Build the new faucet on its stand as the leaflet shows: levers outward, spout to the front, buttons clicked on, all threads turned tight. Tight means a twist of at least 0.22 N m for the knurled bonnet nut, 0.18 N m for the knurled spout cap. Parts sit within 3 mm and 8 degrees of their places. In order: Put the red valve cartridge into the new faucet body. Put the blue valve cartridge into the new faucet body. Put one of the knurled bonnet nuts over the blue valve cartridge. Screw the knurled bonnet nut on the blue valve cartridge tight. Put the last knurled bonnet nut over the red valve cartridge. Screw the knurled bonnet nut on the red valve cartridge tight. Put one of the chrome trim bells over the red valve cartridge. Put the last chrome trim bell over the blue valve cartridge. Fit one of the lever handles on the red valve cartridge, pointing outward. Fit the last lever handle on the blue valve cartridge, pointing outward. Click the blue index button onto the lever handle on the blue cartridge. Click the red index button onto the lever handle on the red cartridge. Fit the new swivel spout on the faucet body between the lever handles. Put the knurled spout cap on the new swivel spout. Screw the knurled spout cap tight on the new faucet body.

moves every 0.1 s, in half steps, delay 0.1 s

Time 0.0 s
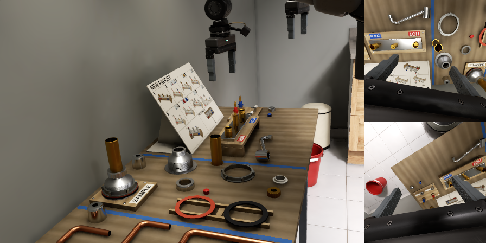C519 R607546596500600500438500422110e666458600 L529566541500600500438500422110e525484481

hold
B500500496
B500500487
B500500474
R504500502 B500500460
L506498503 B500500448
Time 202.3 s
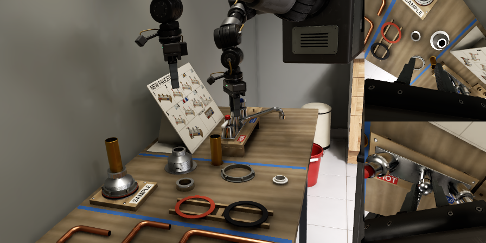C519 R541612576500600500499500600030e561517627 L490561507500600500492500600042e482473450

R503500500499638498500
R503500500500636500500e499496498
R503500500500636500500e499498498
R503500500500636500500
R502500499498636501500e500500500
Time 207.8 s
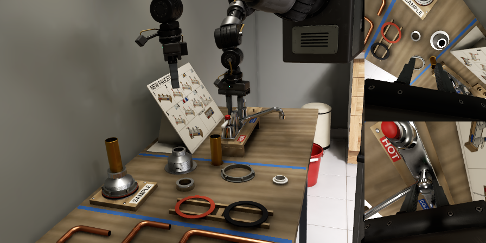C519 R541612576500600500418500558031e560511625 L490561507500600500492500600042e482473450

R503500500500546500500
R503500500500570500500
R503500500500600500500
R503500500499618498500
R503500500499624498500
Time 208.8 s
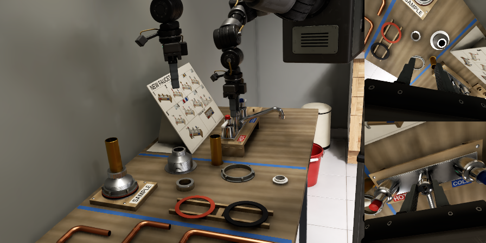C519 R541612576500600500550500587031e561517627 L490561507500600500492500600042e482473451

R503500500498560501500e500498500
R503500500498546501500e497484500
R503500500500532500500
R503500500499524498500
R503500500499522498500
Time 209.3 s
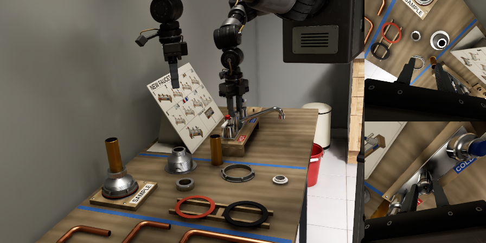C519 R541612576500600500583500556031e561516627 L490561507500600500492500600042e482473450

R503500500500520500500
R503500500500522500500
R503500500500534500500e501502502
R503500500500550500500
R503500500500560500500
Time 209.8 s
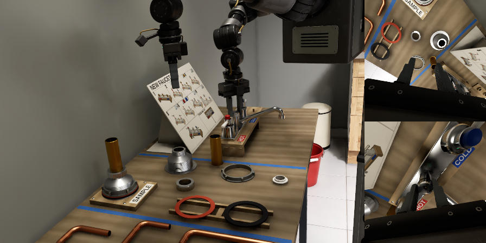C519 R541612576500600500593500536031e562517627 L490561507500600500492500600042e482473450

R503500500500560500500e500500500
R503500500500546500500e496490495
R501500502500494500500e500500500
Re504508505
hold
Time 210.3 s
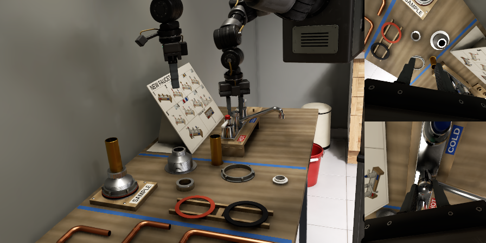C519 R541612576500600500600500506031e562517627 L490561507500600500492500600042e482473451

hold
hold
R503500500500512500500e496492495
R503500500500522500500e495478496
R503500500500520500500
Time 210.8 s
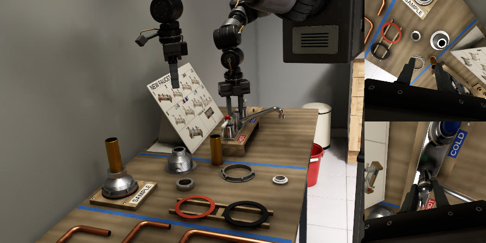C519 R541612576500600500599500510031e561517627 L490561507500600500492500600042e482473450

hold
R503500500500504500500
hold
hold
R503500500500512500500
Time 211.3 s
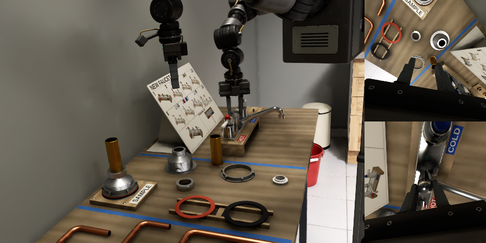C519 R541612576499600500600501503031e561516626 L490561507500600500492500600042e482473451

R503500500500524500500
R503500500500522500500
hold
hold
hold
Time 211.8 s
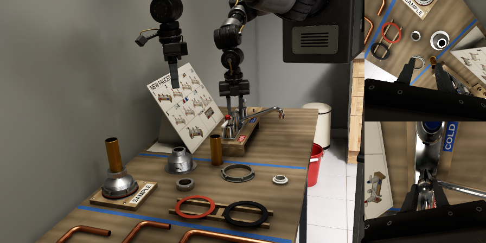C519 R541612576499600500600501492030e561516627 L490561507500600500492500600042e482473451

R503500500500512500500
R503500500500520500500
R503500500500518500500
hold
hold
hold
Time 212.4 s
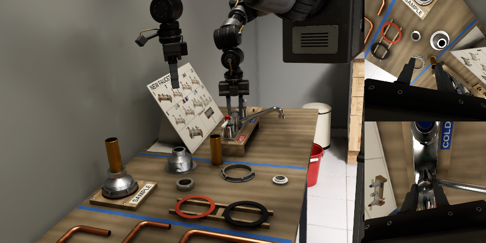C519 R541612576499600500599501484031e561517627 L490561507500600500492500600042e482473451

R503500500499502498514
hold
hold
R500498500500502500500
R500488500
R500470503
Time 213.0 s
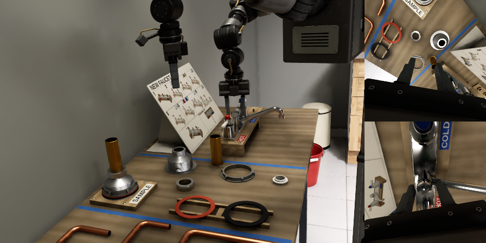C519 R542612576500600500598500483044e562517627 L491561507500600500492500600042e482473451

R509446515e503442513
R523422533e513408533
R538402552e531398549
R546394563e550404567
R545396564499500498500e559412566
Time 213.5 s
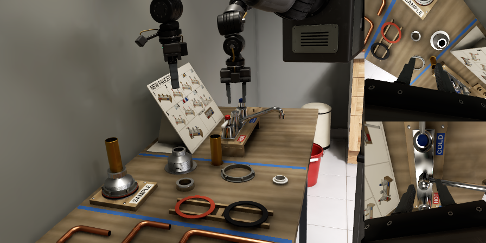C519 R545598581499600500598501483044e564503632 L490562507500600500492500600042e482473451

R537412557e556418553
R529434543e545426531
R519454528e532440518
R512472516e520460510
R507484509e513480507
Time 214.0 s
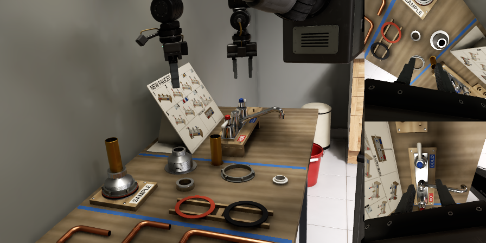C519 R553579593500600500598500483044e576484643 L491561507500600500492500600042e482473450

R503492508e507490502
hold
R501498502
hold
hold
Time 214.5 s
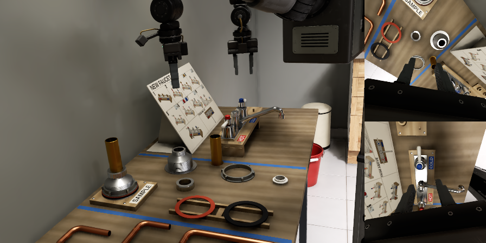C519 R554577595500600500598500483044e578481644 L491561507500600500492500600042e482473450

hold
hold
hold
hold
hold
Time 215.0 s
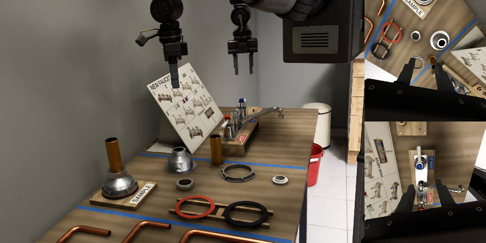C519 R554577595500600500598500483044e578481644 L491561507500600500492500600042e482473450

hold
hold
hold
hold
hold
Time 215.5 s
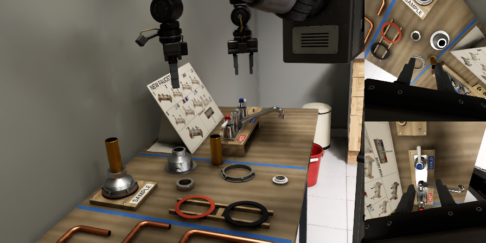C519 R554577595500600500598500483044e578481644 L491561507500600500492500600042e482473450

done
